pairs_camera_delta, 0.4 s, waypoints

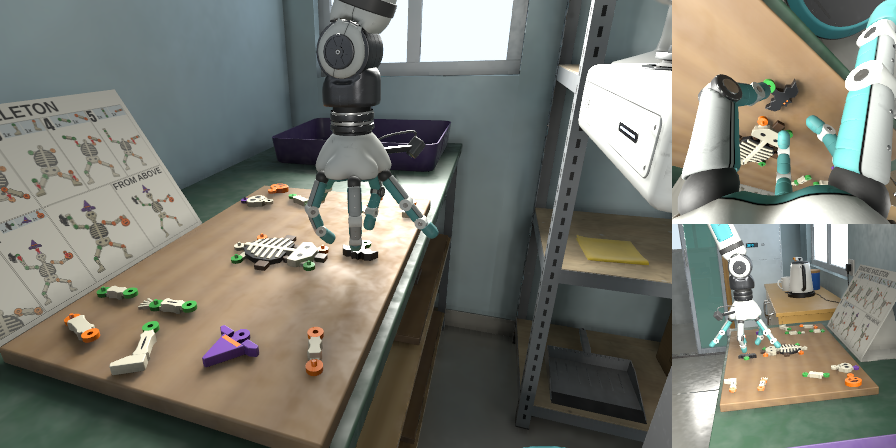R 28 10 628, 4 92 39, -60 33 -73, 61, tips 0 -39 147, 109 -35 133, 23 31 146, -23 31 146, -109 -35 133. Base. Camera 325, -4 -92 -39

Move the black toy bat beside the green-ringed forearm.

position x=+9 y=+1 z=+13 rotation rx=+0.4 ry=-6.8 rz=-2.7 grip=+1 thumb thumb_x=+0 thumb_y=+1 thumb_z=+0 index index_x=+4 index_y=-1 index_z=-4 middle middle_x=-1 middle_y=-1 middle_z=+0 ring ring_x=+1 ring_y=-1 ring_z=+0 little little_x=-4 little_y=-1 little_z=-4
